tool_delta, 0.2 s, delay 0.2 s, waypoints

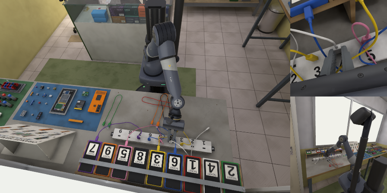R 74 861 256, -16 69 -70, -97 0 23, 15. Base. Camera 908, -7 84 54, 100 8 0

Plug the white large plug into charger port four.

R490501510504498496486 B500499500
